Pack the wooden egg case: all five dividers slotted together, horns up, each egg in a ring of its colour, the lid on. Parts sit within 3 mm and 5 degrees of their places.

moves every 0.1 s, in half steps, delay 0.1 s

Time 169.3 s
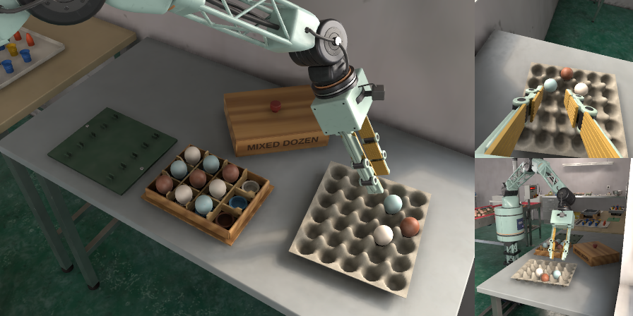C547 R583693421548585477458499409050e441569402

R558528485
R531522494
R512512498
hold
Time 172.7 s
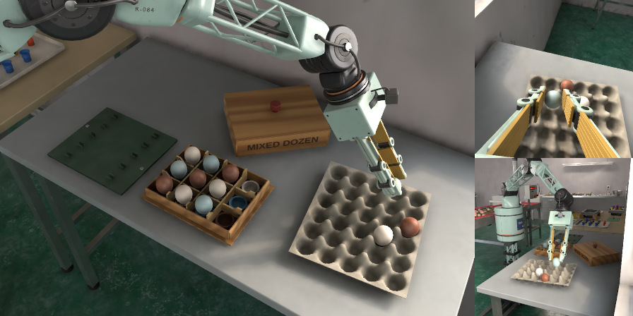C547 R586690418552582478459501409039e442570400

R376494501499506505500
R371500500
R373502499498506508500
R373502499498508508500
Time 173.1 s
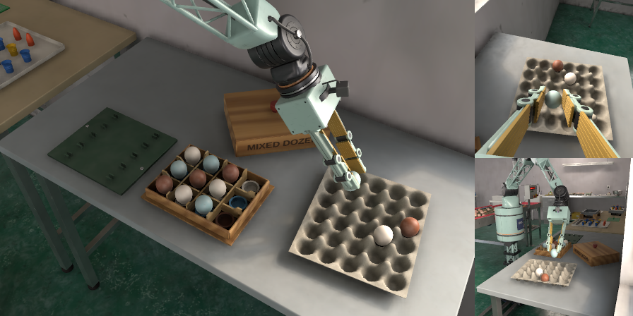C547 R562688419553581477458502410039e431546402

R371502500
R371502500499506505500
R373502499499506505500
R373504499497506506500
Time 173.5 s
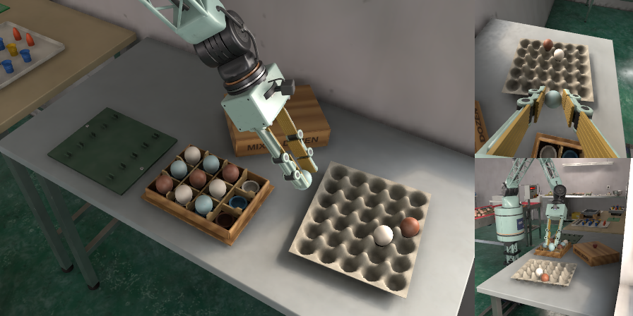C547 R535688420552582476455502411039e420531405

R377506499497506506500
R392512500
R414518498499506505500
R449520499
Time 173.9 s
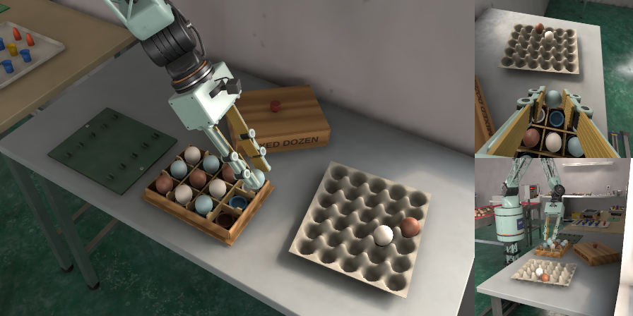C547 R509689420551582475454502411039e410521409

R478516498498504504500
hold
R500506500
hold
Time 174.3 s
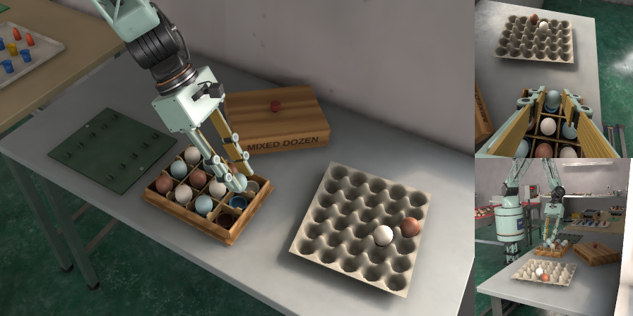C547 R502692420549583473451500413039e408521411

hold
R503510501
R502522499
R503542501
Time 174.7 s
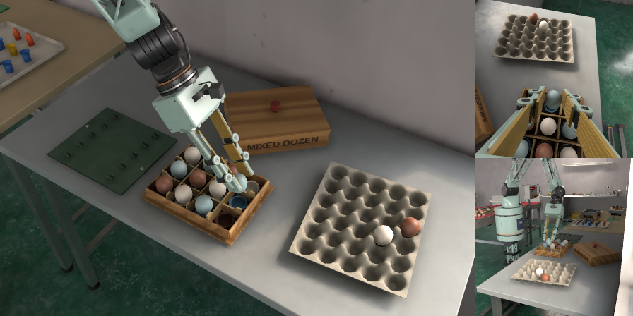C547 R502692420549583473451500413039e409521411

R500554500
R500554500
R498542501
R498524501
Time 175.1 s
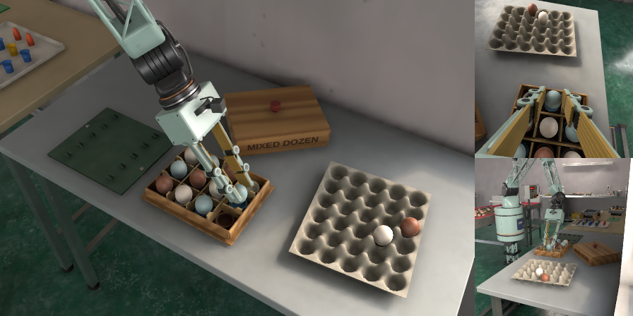C547 R502703420549583472451500413039e413529414

R501512502
hold
hold
R500500500
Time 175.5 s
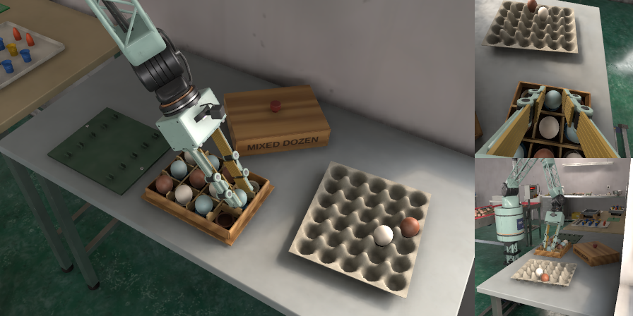C547 R502706420549583472451500413039e414531415

hold
hold
hold
R500500500500500500510
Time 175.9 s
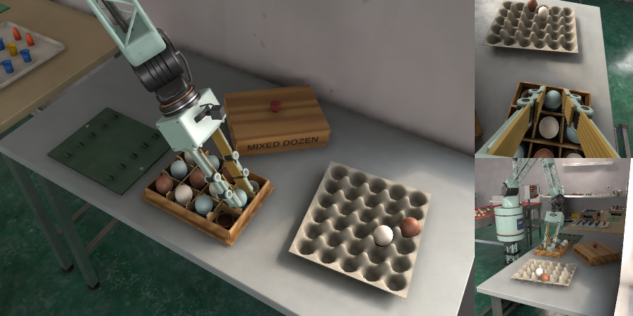C547 R502706420549583473451500413039e414531415

R500500500500500500506
hold
hold
hold
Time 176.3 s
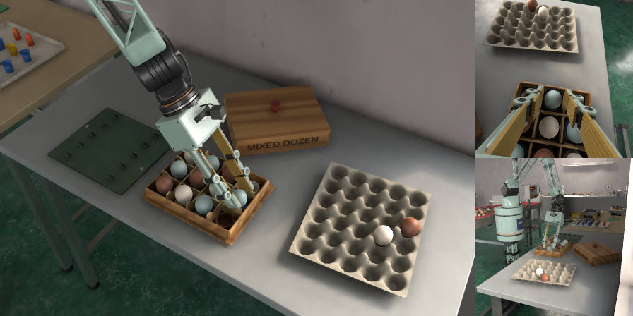C547 R502706420549583473451500413045e414531415

hold
hold
hold
R501484502
R504466500
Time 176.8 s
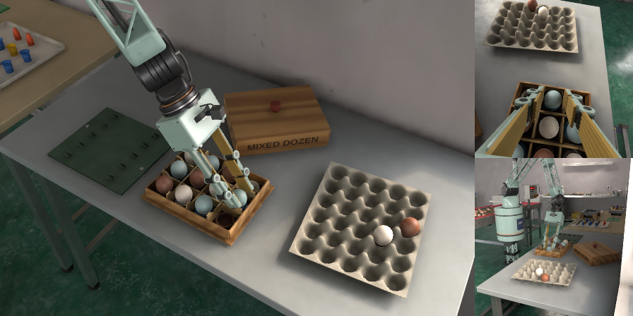C547 R502706420549583473451500413045e414531415

R519446494
R541438488501498502505
R573452479
R596472471500498500500
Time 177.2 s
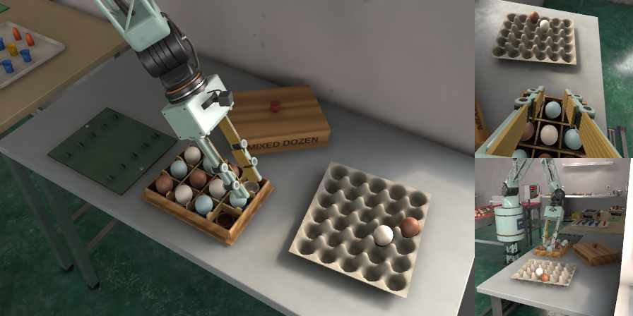C547 R508694418549583473452500412049e412525411

R613492468
R615496467501496497500
R616498466
R618500465500494496500
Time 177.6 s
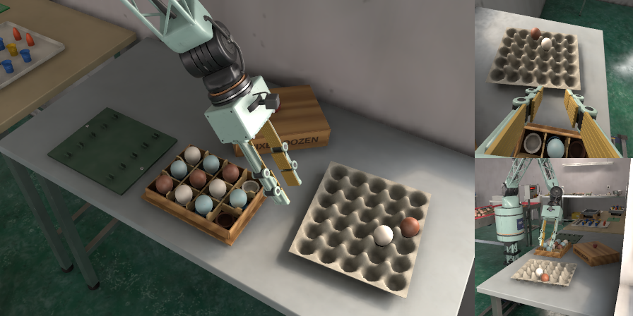C547 R528692412548584474453499412050e420530403

R617500468
R619498467501496495500
R618502465501496495500
R617502463
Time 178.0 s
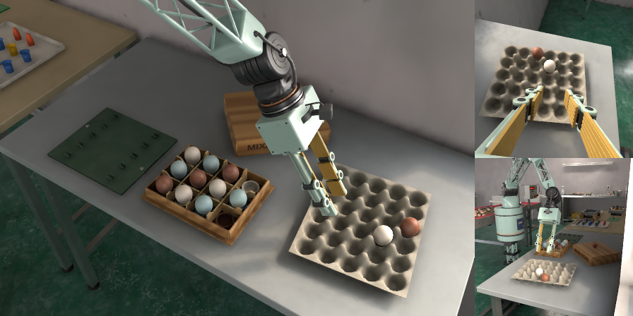C547 R556692405548584475455499411050e431541396

R614508465499494494500
R605514470
R580522475501496493500
R553524484
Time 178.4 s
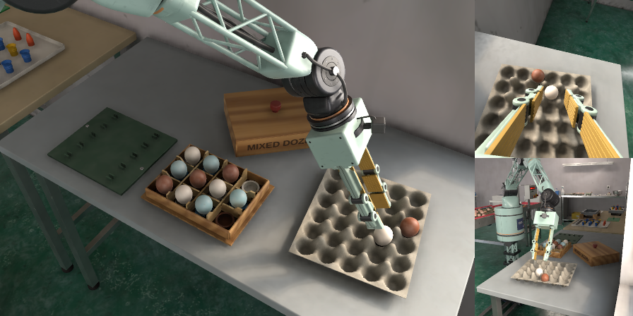C547 R578694398548585476457499410050e441557390

R527518491
R512512498
R502506499
hold
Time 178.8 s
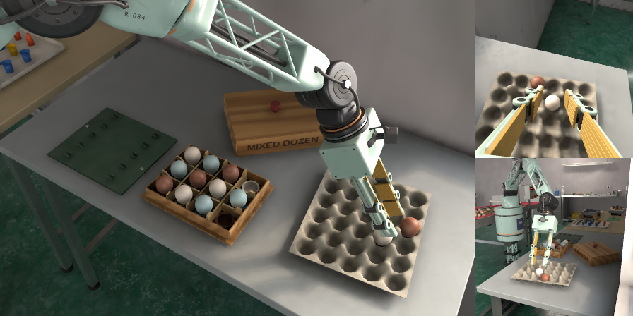C547 R583698396550583477458500409050e445565388

hold
hold
R500508500
R500516500
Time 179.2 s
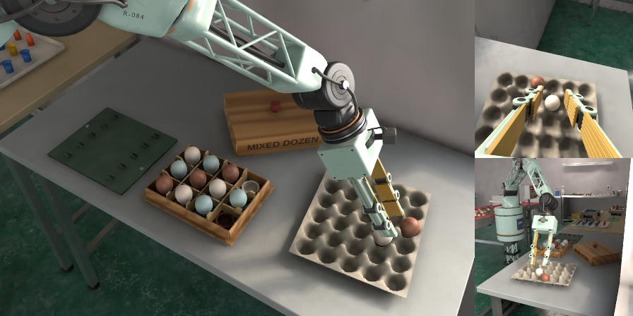C547 R583698396551583477458500409050e444564388

R499530498
R499536498
R500534500
R500528500
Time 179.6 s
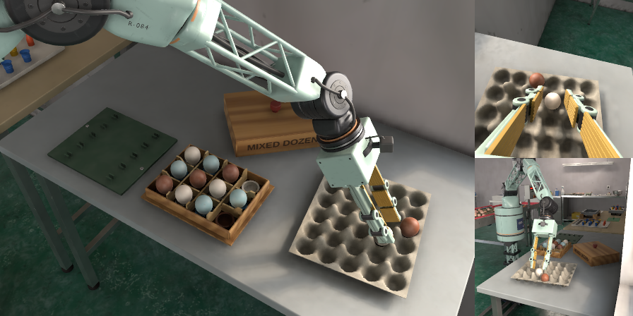C547 R583704396551583477458500409050e446568388

R500518500
hold
R500502500
R500500500500500500485
